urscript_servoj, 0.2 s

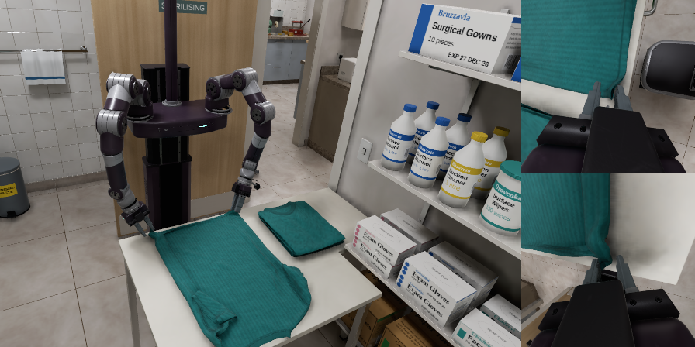R joints 30 67 45 76 96 25 -139, 331 -238 837, 13 40 -91, 20 -91 -37, 30. L joints 22 64 59 73 -55 -38 -66, 331 176 836, 31 -42 -85, -94 0 -34, 28. Torso joints 919. Base. Camera 1549 -513 1815, -73 48 -48, 50 86 10
servoj([0.5233, 1.1653, 0.7870, 1.3312, 1.6838, 0.4295, -2.4174]) # right
rq_move(173) # right
servoj([0.3879, 1.1100, 1.0335, 1.2755, -0.9622, -0.6675, -1.1479]) # left
rq_move(180) # left
set_torso([0.919])
set_base([0.000, 0.000, 0.0000])

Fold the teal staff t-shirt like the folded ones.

servoj([0.5482, 1.1065, 0.7943, 1.3836, 1.6563, 0.4256, -2.4148]) # right
servoj([0.4212, 1.0424, 1.0459, 1.3326, -0.9844, -0.6578, -1.1653]) # left
